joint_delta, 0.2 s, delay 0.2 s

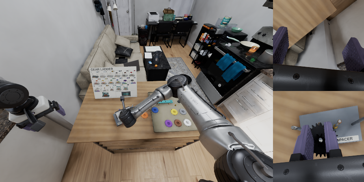R joints 75 39 -104 118 24 -84 -75, 522 -172 161, 68 -17 -71, -23 -97 0, 21. L joints 96 29 -86 85 95 -97 56, 585 137 375, 0 0 -100, 0 100 0, 94. Torso joints 466. Base. Head -40 50. Camera 219 -49 751, 49 -41 -77, -64 -77 0

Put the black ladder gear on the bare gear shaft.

R498497503443497549477479 E500500
